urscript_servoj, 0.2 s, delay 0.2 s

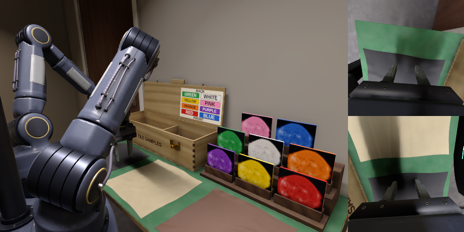R joints -33 54 22 96 -38 55 -12, 349 123 39, 0 0 -100, -100 2 0, 49. L joints 16 16 -3 121 -29 41 -86, 353 327 38, -1 0 -100, 100 3 -1, 48. Torso joints 452. Base. Camera -38 -610 412, 66 71 -25, 73 -68 -3
servoj([-0.5777, 0.9471, 0.3783, 1.6683, -0.6644, 0.9679, -0.2032]) # right
rq_move(141) # right
servoj([0.2800, 0.2788, -0.0458, 2.1033, -0.4981, 0.7127, -1.4926]) # left
rq_move(143) # left
set_torso([0.452])
set_base([0.000, 0.000, 0.0000])

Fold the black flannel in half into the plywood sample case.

servoj([-0.5849, 0.9771, 0.3679, 1.6737, -0.6848, 0.9329, -0.2014]) # right
servoj([0.2899, 0.3098, -0.0551, 2.1191, -0.5240, 0.6633, -1.4995]) # left
set_base([0.000, 0.000, 0.0003])
